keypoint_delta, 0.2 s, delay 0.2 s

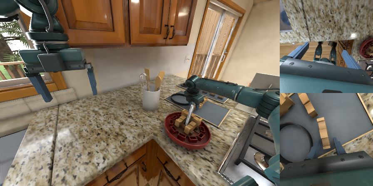R 375 392 527, 35 93 14, 36 1 -93, 45. L -200 134 242, 0 100 0, 95 0 32, 110. Base. Camera 435, 0 48 88, 100 0 0

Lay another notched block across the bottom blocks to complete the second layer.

R500506500512500468488500532 L500500500
